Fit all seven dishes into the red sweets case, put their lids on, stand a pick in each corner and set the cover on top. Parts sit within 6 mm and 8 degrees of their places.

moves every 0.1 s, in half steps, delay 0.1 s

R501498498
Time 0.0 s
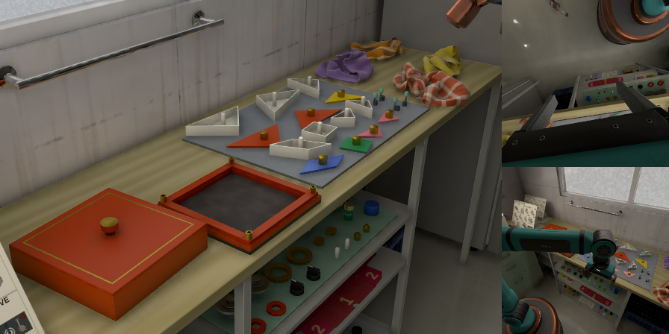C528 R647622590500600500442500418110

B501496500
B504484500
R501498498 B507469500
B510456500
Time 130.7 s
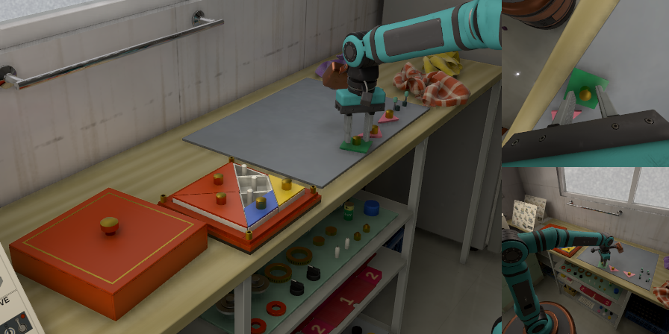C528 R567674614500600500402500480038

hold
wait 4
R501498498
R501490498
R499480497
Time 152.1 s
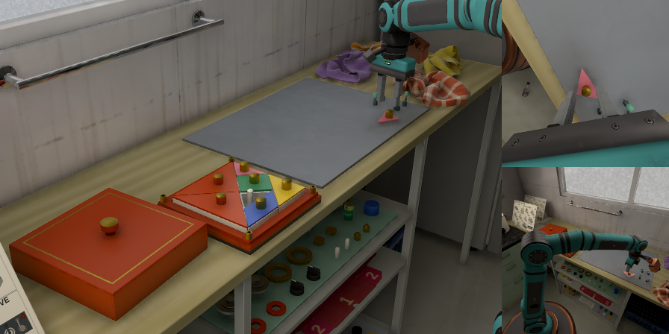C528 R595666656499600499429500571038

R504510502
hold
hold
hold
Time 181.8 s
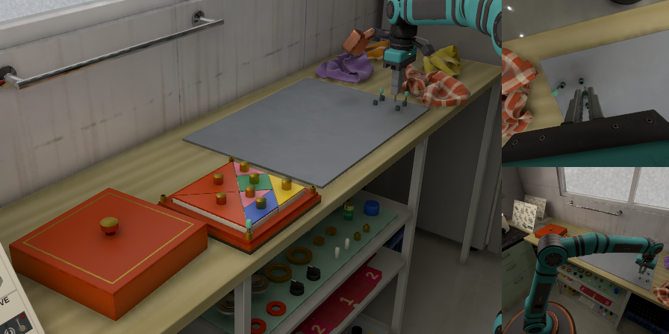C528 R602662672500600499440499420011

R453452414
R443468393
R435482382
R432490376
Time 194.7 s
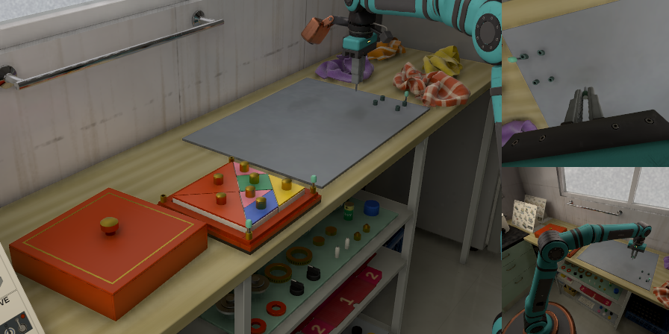C528 R570654664501600500442500419011

R395496391
R393496390
R393498390
R393496390
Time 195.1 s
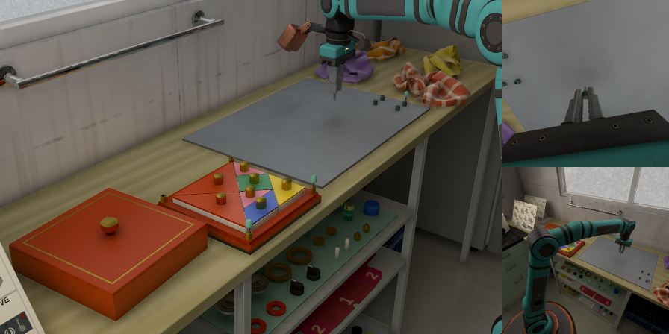C528 R553654646501600500442500419011

R395498391
R395496391
R395496391
R395498391
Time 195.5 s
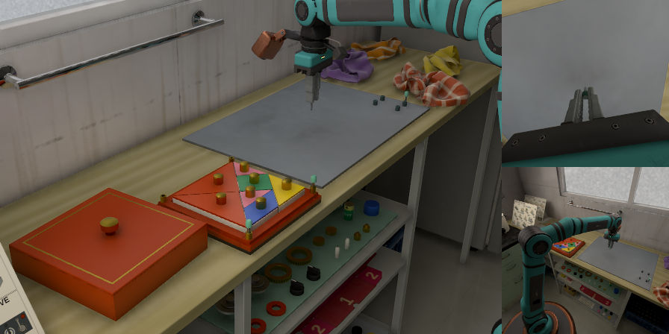C528 R536654629501600500442500419011

R395496391
R393496390
R393498390
R393498390
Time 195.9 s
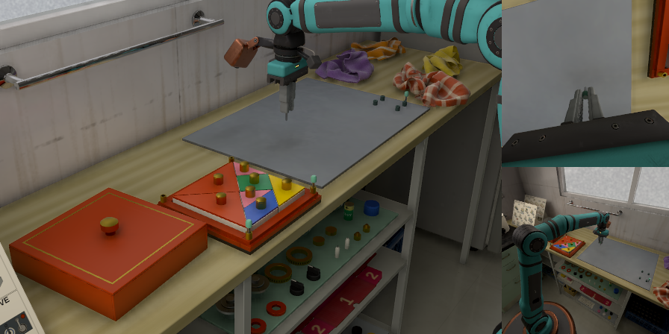C528 R519654611501600500442500419011

R395498391
R395498391
R398500392
R405504401
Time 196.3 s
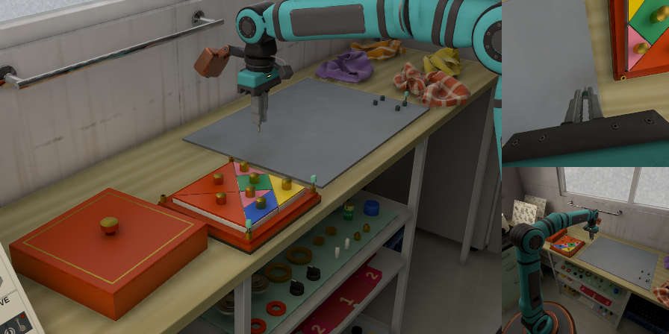C528 R502654594501600500442500419011

R421510418
R442514438
R464520461
R482522479
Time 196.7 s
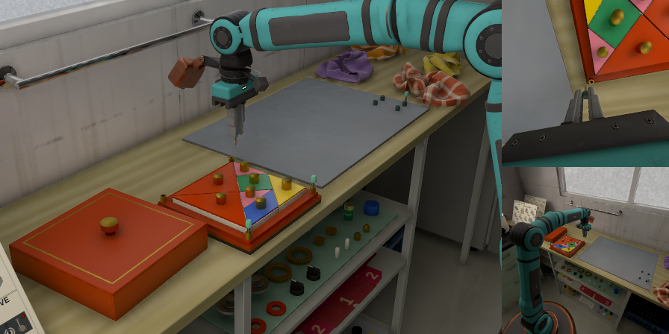C528 R492657583501600500442500419011

R493520492
R499514497
R501510498
R503506499
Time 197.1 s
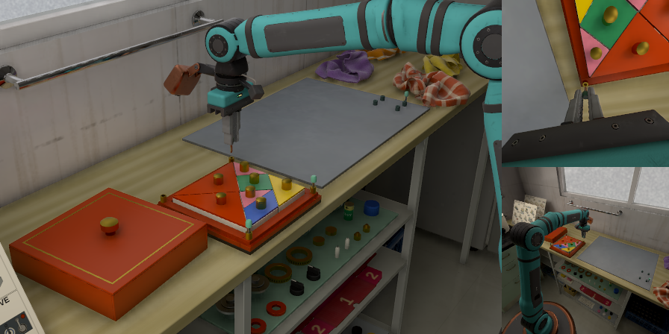C528 R491660582500600499442500419011

R503504499
R502502501
hold
hold
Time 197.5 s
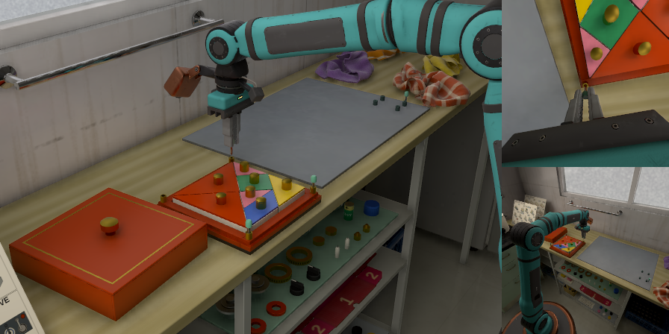C528 R491661582500600499442500419011

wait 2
R501500498
R501504498
R501508498
R501510498
R503512499
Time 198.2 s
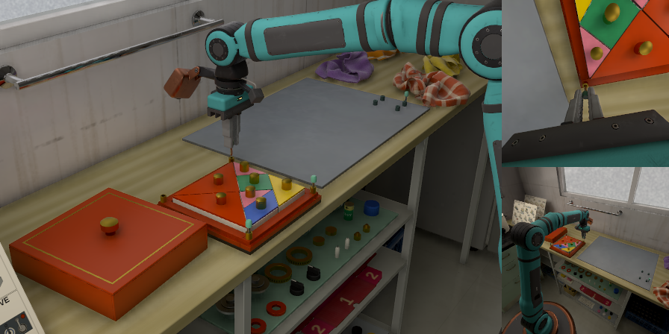C528 R490662582500600500442500419011

R503512499
R503512499
R500510500
R500510500
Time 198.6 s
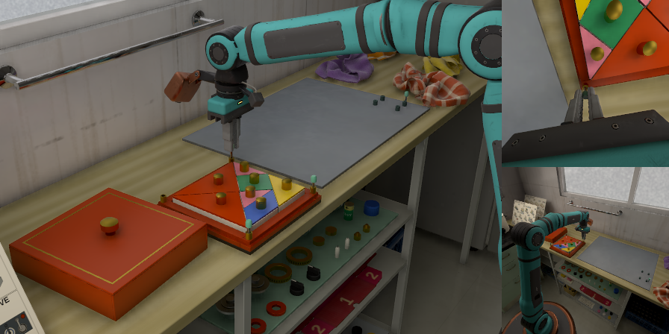C528 R491664582500600500442500419011

R501510498
R503508499
R503506499502500501515
hold
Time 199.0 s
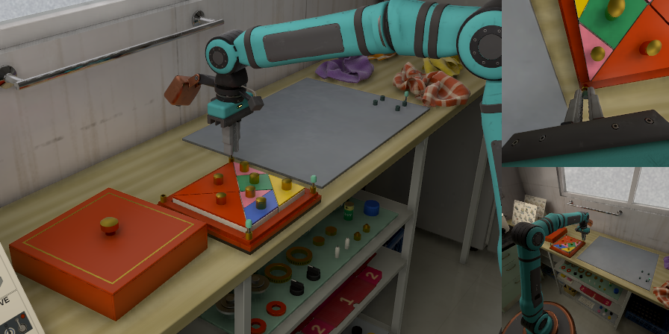C528 R490666582500600500442500419013

hold
hold
hold
hold
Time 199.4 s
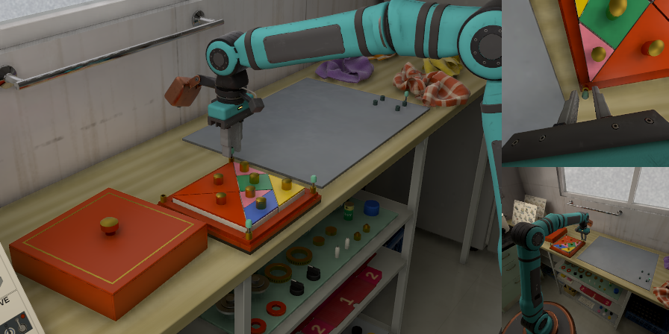C528 R491666582500600500442500419026

R501494498
R501486498
R501476498
R503466499
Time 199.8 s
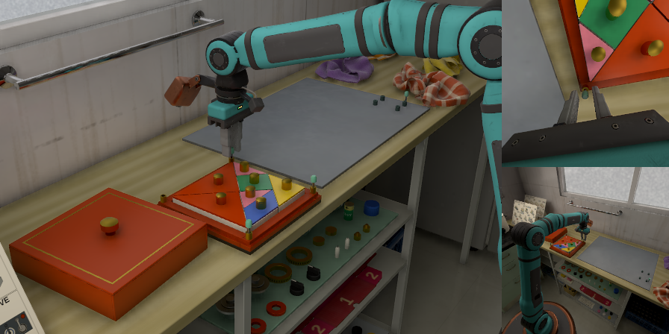C528 R490666582500600500442500419026

R505460503
R513460509
R527468521
R549480539
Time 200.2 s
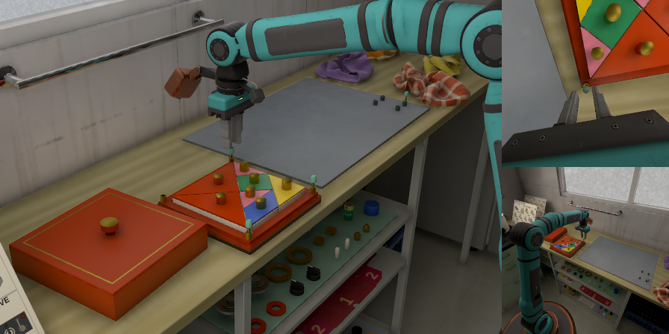C528 R491660582500600500442500419026

R573488559
R592494573
R606496583
R610498587
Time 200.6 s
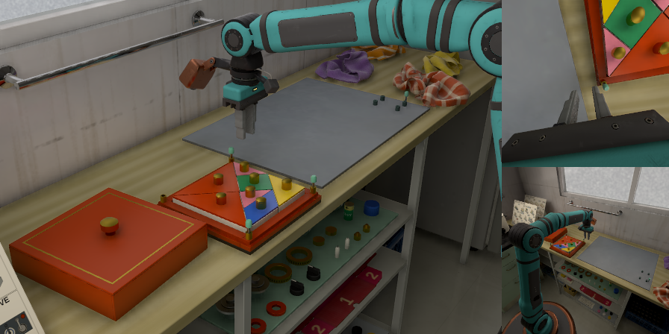C528 R502658592500600500442500419026

R612498588500498500500
R612498588
R612496588
R612496588
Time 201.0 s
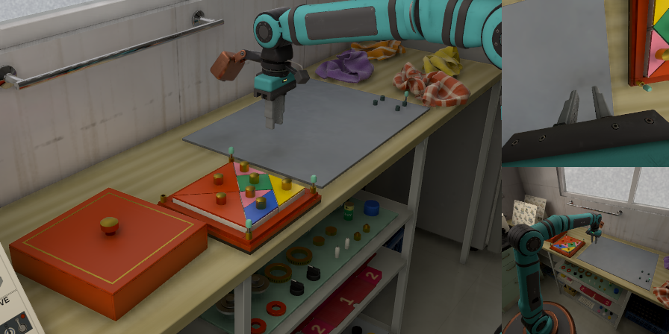C528 R520658607499600499442499418026

R612498588
R612498588
R612498588
R612498588
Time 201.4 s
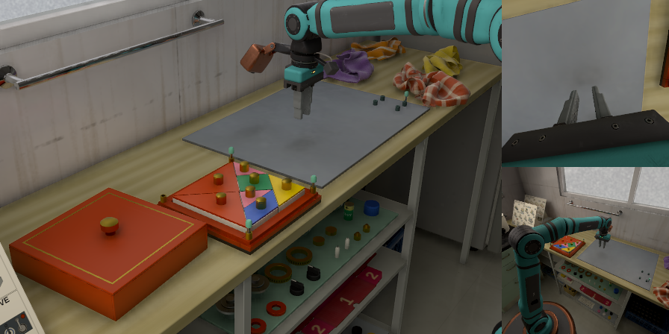C528 R537658621499600499442499418026

R612498588
R612498588501498498500
R612496588
R612496588
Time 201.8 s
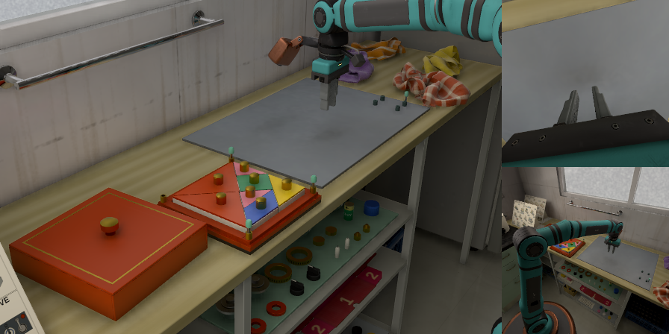C528 R555658636499600499443499418026

R612496588
R612498588
R610498587
R610496587
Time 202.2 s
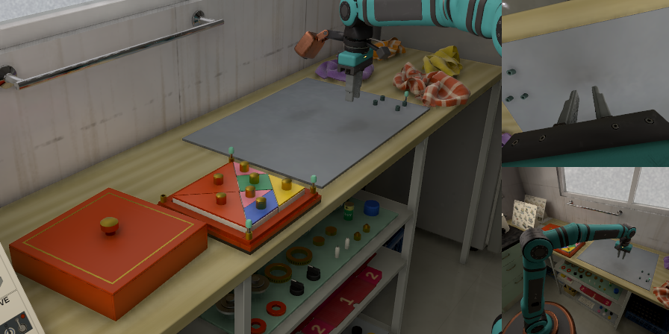C528 R573658651500600499443499418026

R610498587
R612496588
R612500588
R612502588501498498500
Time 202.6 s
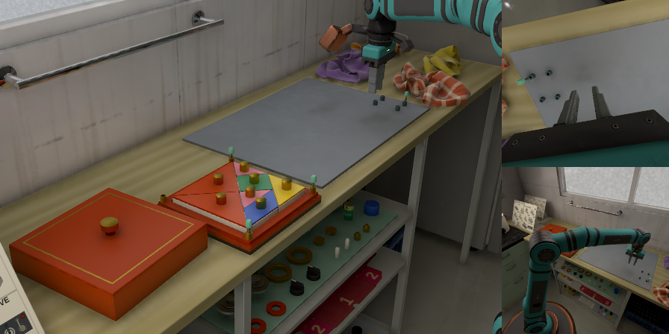C528 R590658666500600499443499418026

R607506585
R600514577
R585520565
R563524547
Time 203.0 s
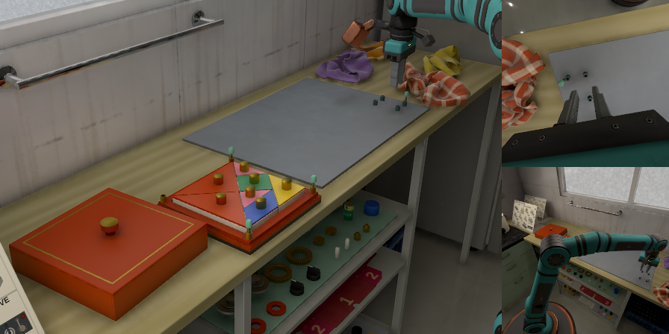C528 R607660679500600499444499417026

R539524529
R519518515
R509512505
R503508499
